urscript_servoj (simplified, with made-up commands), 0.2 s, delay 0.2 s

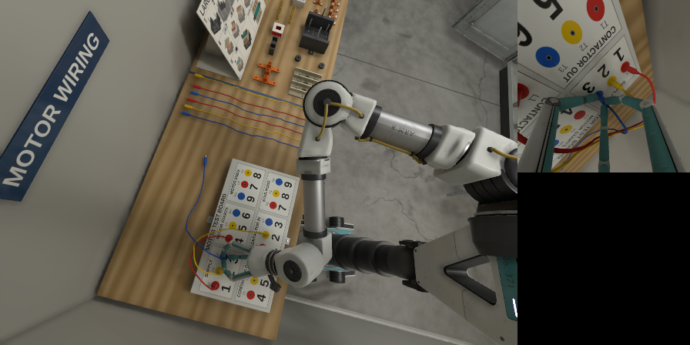R joints 83 26 -115 121 30 -76 104, 574 25 70, 60 7 -79, 79 10 61, 13, tips 0 -20 200, 7 5 197, -7 5 197. Torso joints 427. Base. Camera 565 -60 847, -10 -25 -96, -99 -7 12
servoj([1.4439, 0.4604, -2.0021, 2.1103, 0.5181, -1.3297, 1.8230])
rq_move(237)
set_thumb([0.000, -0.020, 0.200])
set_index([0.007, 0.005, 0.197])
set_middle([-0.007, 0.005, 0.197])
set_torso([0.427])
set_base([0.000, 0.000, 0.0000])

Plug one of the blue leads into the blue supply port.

servoj([1.4498, 0.4605, -1.9985, 2.1080, 0.5322, -1.3268, 1.8160])
rq_move(243)
set_index([-0.005, -0.002, 0.193])
set_middle([0.005, -0.001, 0.193])
